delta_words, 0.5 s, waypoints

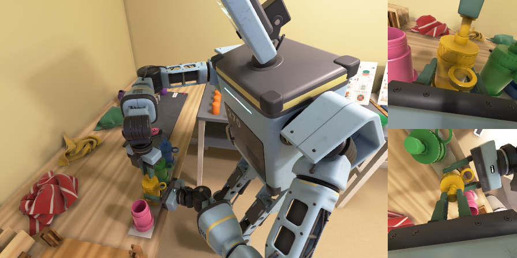R -160 549 446, 0 100 0, 87 0 -49, 19. L -161 647 447, -93 17 31, 32 1 95, 58. Base. Camera 718, 0 61 79, 100 -1 0

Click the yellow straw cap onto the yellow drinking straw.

R up 6 tipaway 0 close 10 L right 0 tipaway 0 close 10 B500500500
